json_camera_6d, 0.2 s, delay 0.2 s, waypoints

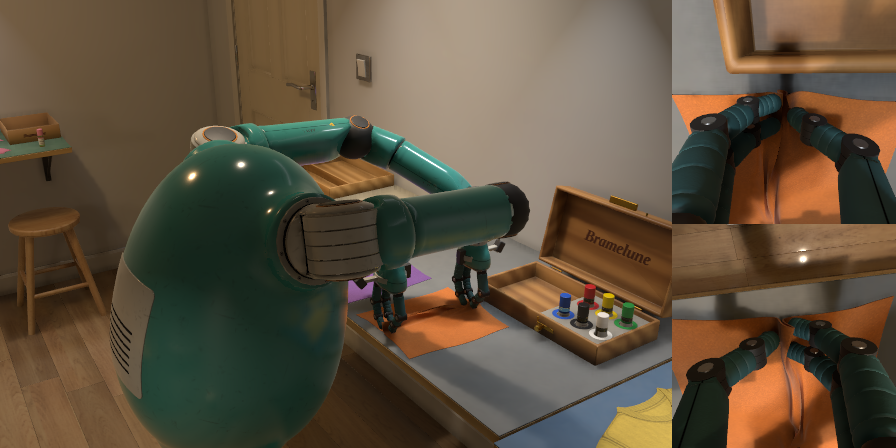R 114 211 1546, 1 92 40, -46 -35 82, 5, tips 0 -13 145, 12 11 148, -12 7 147. L 303 170 1633, 2 91 40, 45 35 -82, 5, tips 0 11 145, 12 -10 147, -12 -10 148. Base. Camera 796, -2 -93 -37
{"right": {"position": [0.114, 0.211, 1.546], "rotation": [-0.889, 0.194, -0.415, -0.458, -0.353, 0.816], "gripper": 0.005, "thumb": [0.000, -0.013, 0.145], "index": [0.012, 0.011, 0.148], "middle": [-0.012, 0.007, 0.147]}, "left": {"position": [0.303, 0.170, 1.633], "rotation": [0.892, -0.196, 0.408, 0.453, 0.353, -0.819], "gripper": 0.005, "thumb": [0.000, 0.011, 0.145], "index": [0.012, -0.010, 0.147], "middle": [-0.012, -0.010, 0.148]}, "base": [0.000, 0.000, 0.000]}

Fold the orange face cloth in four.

{"right": {"position": [0.115, 0.211, 1.544], "rotation": [-0.889, 0.193, -0.415, -0.457, -0.350, 0.817], "gripper": 0.000, "thumb": [0.000, -0.004, 0.146], "index": [0.012, 0.008, 0.147], "middle": [-0.012, 0.000, 0.147]}, "left": {"position": [0.303, 0.172, 1.633], "rotation": [0.892, -0.194, 0.409, 0.452, 0.352, -0.820], "gripper": 0.000, "thumb": [0.000, 0.004, 0.146], "index": [0.012, -0.003, 0.147], "middle": [-0.012, -0.008, 0.147]}, "base": [0.000, -0.001, 0.000]}
